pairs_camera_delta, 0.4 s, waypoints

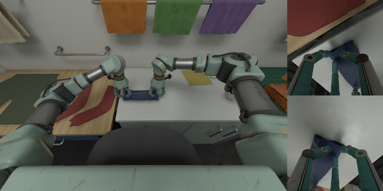R 86 -11 658, 0 61 79, 1 79 -61, 26, tips 0 -21 147, 18 11 146, -18 10 147. L -133 -9 654, 1 62 78, -2 -78 62, 26, tips 0 22 147, 18 -10 146, -18 -10 146. Base. Head 0 52. Camera 973, 0 -62 -79

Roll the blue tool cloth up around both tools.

R: position x=+1 y=+11 z=+15 grip=+1 thumb thumb_x=+0 thumb_y=+0 thumb_z=+0 index index_x=+0 index_y=+0 index_z=+0 middle middle_x=+0 middle_y=+0 middle_z=+0 | L: position x=+0 y=+11 z=+15 grip=+1 thumb thumb_x=+0 thumb_y=+0 thumb_z=+0 index index_x=+0 index_y=+0 index_z=+0 middle middle_x=+0 middle_y=+0 middle_z=+0 | base forward=+0 left=+0 turn_left=+0.0
